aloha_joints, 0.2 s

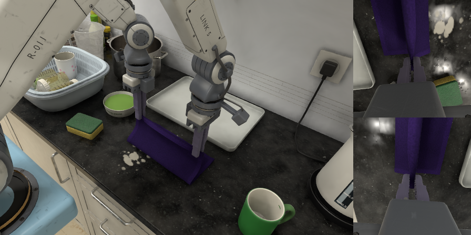R joints 16 37 111 0 32 -104, 675 -301 93, 0 0 -100, 100 -4 0, 9. L joints -35 46 90 0 44 -58, 682 -93 93, 0 0 -100, -100 4 0, 4. Torso joints 720. Camera 274 -501 561, 64 44 -64, 61 -79 7
[-0.604, 0.806, 1.570, 0.001, 0.767, -1.004, 0.05, 0.286, 0.639, 1.935, 0.000, 0.566, -1.819, 0.11, 0.720]

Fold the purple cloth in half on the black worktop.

[-0.578, 0.895, 1.483, -0.001, 0.763, -1.029, 0.02, 0.268, 0.733, 1.851, -0.001, 0.554, -1.802, 0.11, 0.720]
